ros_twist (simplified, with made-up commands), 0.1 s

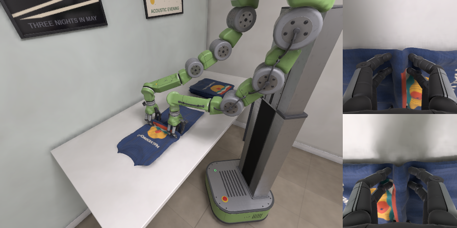R 612 -181 19, 0 0 -100, -70 -71 0, 36, tips 18 -26 147, 18 26 147, -18 25 147, -18 -25 147. L 464 -36 19, 0 0 -100, 70 71 0, 35, tips 19 25 147, 18 -25 147, -18 -25 147, -18 24 147. Base. Camera 486 722 694, 0 -82 -57, -100 6 -8

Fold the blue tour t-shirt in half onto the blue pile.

right_twist: {linear: {x: 0.000, y: 0.000, z: 0.000}, angular: {x: 0.00, y: 0.00, z: 0.00}}
right_gripper: {position: 0.020}
right_thumb: {thumb_x: 0.000, thumb_y: 0.078, thumb_z: -0.038}
right_index: {index_x: 0.000, index_y: -0.112, index_z: -0.045}
right_middle: {middle_x: 0.000, middle_y: -0.118, middle_z: -0.048}
right_ring: {ring_x: 0.000, ring_y: 0.121, ring_z: -0.048}
left_twist: {linear: {x: 0.000, y: 0.000, z: 0.000}, angular: {x: 0.00, y: 0.00, z: 0.00}}
left_gripper: {position: 0.021}
left_thumb: {thumb_x: 0.000, thumb_y: -0.060, thumb_z: -0.017}
left_index: {index_x: 0.000, index_y: 0.092, index_z: -0.028}
left_middle: {middle_x: 0.000, middle_y: 0.099, middle_z: -0.036}
left_ring: {ring_x: 0.000, ring_y: -0.118, ring_z: -0.026}
cmd_vel: {linear: {x: 0.000, y: 0.000}, angular: {z: 0.00}}
